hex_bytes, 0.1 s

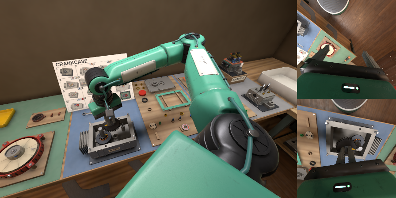R -161 448 346, 1 100 0, -79 0 -61, 11. L -517 169 -50, 0 100 0, -66 0 -75, 110. Base. Head -49 42. Camera 597, 0 68 74, 100 0 0

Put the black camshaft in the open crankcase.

80080084D800800800FFA800800800800800800000800800800800800
